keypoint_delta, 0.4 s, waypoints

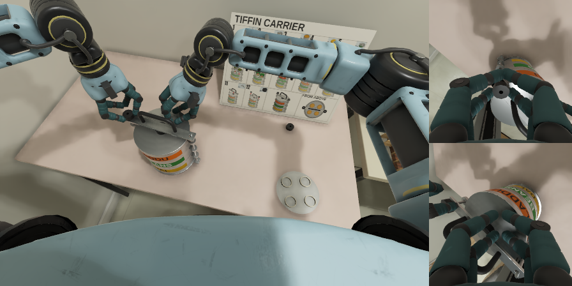R -112 401 292, -51 85 -12, 83 52 21, 4, tips 19 -10 131, 19 9 131, -19 9 131, -19 -10 132. L -236 383 293, 0 100 0, 82 0 58, 0, tips 19 8 125, 19 -1 123, -19 -16 131, -19 18 131. Base. Head 0 63. Camera 576, 0 89 45, 100 0 0

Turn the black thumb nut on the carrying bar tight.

R499507501490493496513507501t500500500i500514504m500517505r500500499 L504500505531501501470501500t500520505i500474507m500495500r500503500 B500500500 E500499
